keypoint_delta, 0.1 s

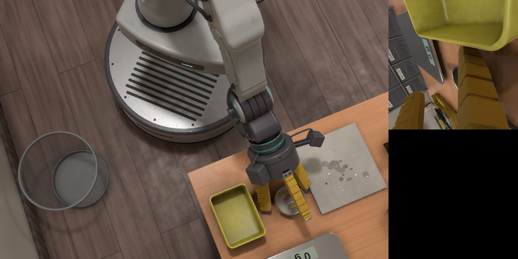R 182 869 38, 39 59 -71, -28 81 51, 81. Camera 1656, -2 98 21, 100 2 0

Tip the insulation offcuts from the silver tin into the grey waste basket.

R501501499488533520510468479
